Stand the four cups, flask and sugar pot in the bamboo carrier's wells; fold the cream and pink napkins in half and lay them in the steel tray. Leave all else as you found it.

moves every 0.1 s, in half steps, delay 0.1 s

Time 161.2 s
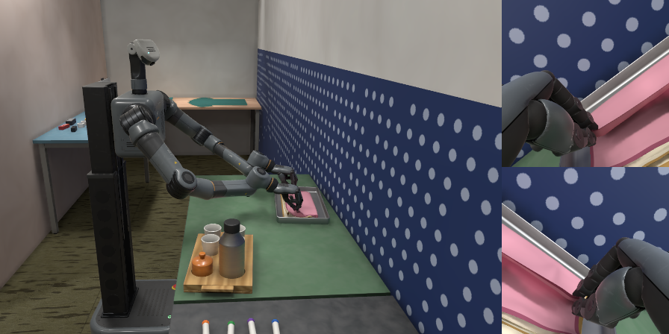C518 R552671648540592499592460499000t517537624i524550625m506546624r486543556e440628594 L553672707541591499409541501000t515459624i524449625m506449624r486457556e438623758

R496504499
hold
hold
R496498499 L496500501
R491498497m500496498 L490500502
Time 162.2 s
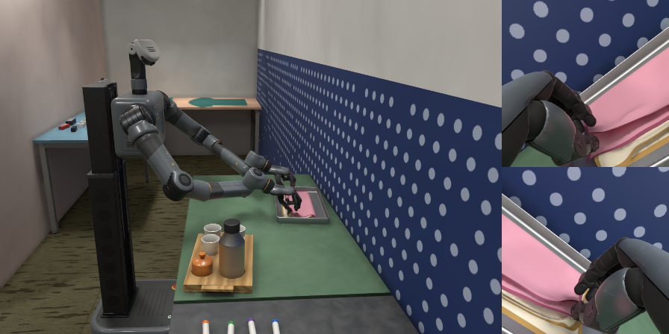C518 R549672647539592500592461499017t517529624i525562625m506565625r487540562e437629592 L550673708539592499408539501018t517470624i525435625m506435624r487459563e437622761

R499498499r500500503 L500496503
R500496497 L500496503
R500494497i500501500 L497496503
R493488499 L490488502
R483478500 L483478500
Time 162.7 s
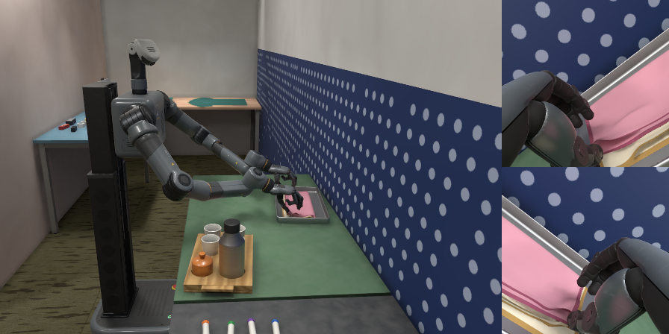C518 R548671647539592500592461499032t517522624i526571624m506571625r487540566e437629591 L549672709539592499408539501032t517478623i526429625m506429624r487460566e436622762

R475464500 L477464500
R470452499 L469454501
R460442501 L459442499
R452434501t500498500i500502500m500502500e485486466 L450434500t500503500i500497500m500497500e482476544
R448428500t500493500i501508500m500508500e487484465 L448426500t500509500i501492500m500491500
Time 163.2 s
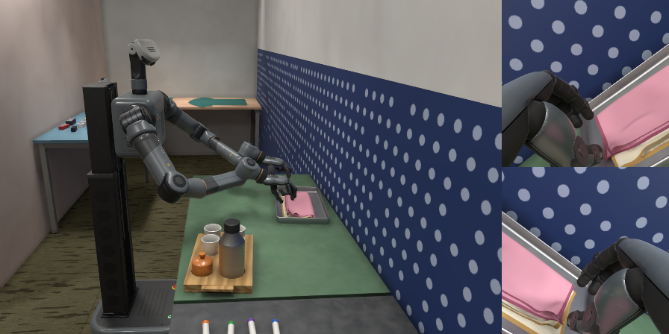C518 R540659647539592500592461499032t517522624i526571625m506571625r487540566e434628585 L541660709539592499408539501033t517478623i526428625m506429624r487460566e433620769

R450424497t500487500i501513500m500513500e488484469 L449424498t500513500i501487500m500487500
R459430497i501511500m500511500e494486475 L458430498
R467440496e498486482 L469438498t500506500
R477454498e500490489 L477454498
R486470500e501492493 L486468497
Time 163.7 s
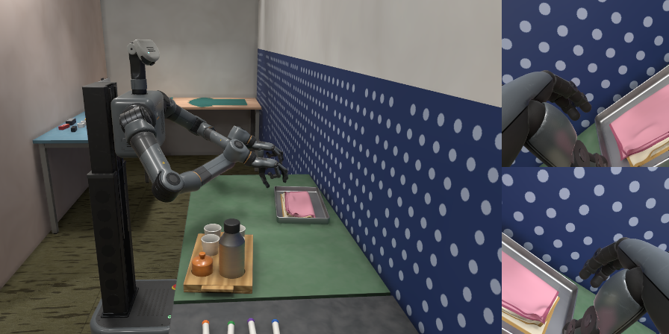C518 R528641646539592500592461499058t517509624i527585625m506585625r487540566e431624578 L529641708539592499408539501059t517491623i527415625m506415624r487460566e429613778

R493484499 L493484499
hold
hold
hold
L500500500
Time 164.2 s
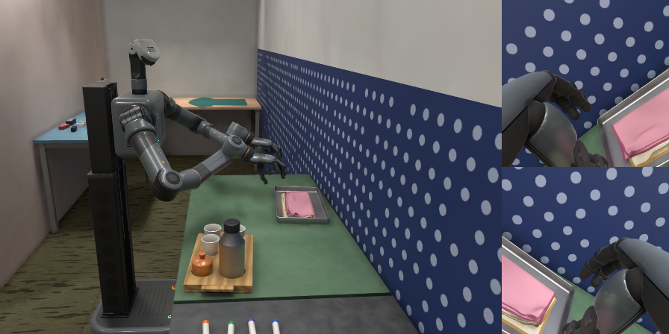C518 R527638646539592500592461499059t517509624i527585625m506585625r487540566e431623576 L528638708539592499408539501060t517491623i527415625m506415624r487460566e429612780

hold
hold
hold
hold
hold
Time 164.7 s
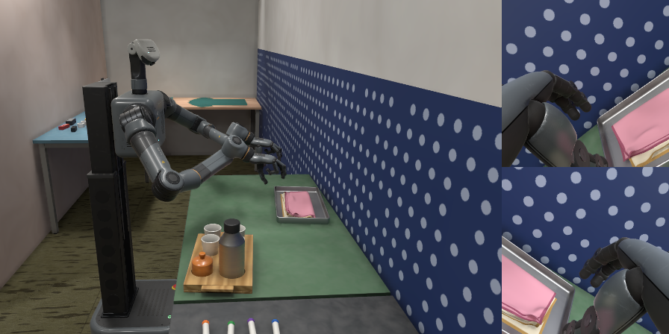C518 R527638646539592500592461499059t517509624i527585625m506585625r487540566e431623576 L528638708539592499408539501060t517491623i527415625m506415624r487460566e429612779

R500500500
done
